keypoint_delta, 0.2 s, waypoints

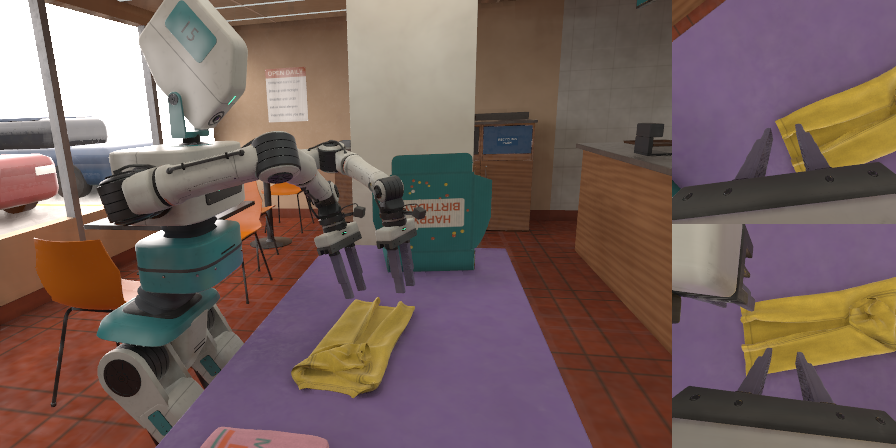R 31 447 1123, 27 96 -12, -61 7 -79, 44. L 165 449 1150, 14 99 -6, -60 4 -80, 43. Base. Camera 529, -1 23 97, 100 4 0

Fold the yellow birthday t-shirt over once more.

R504508527497502505508499497 L500507496509499495498501502 B500500500
